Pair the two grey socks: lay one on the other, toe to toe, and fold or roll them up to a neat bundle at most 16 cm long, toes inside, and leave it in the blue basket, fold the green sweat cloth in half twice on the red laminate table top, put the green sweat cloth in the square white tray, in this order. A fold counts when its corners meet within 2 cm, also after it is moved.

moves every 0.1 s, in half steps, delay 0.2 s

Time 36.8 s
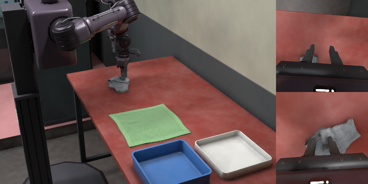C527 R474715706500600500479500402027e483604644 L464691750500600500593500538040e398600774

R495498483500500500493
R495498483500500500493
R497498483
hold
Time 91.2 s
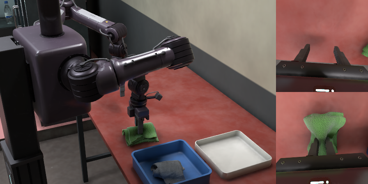C527 R497713573500600500539500408018e528604518 L473697631500600500538500408067e410603660

R589448451
R596462451
R598468449
R599476448e498486438
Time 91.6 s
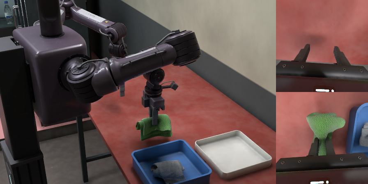C527 R513698564500600500539500408017e530594500 L473697630500600500538500408067e410603660

R601482446e496490450
R601486448e497498459
R601490448e501512462
R603494447501500498500e502520469
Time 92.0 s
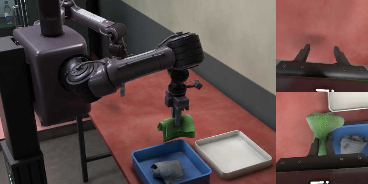C527 R535692553499600500539500408017e530591486 L473697630500600500538500408067e410603660

R601500446
R601502448
R600504450
R598510449e511528512
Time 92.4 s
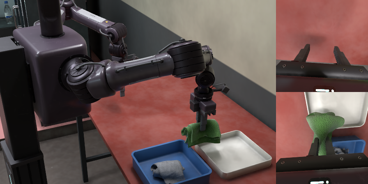C527 R558691542499600500538501408017e530594478 L473697630500600500538500408067e410603660

R596516449
R581522456
R562522469e511534529
R531516483
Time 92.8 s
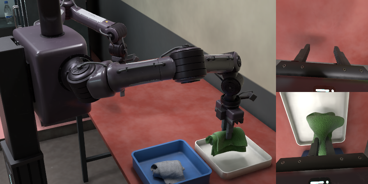C527 R580694531499600500538501408017e531599480 L473697630500600500538500408067e410603660

hold
hold
hold
hold
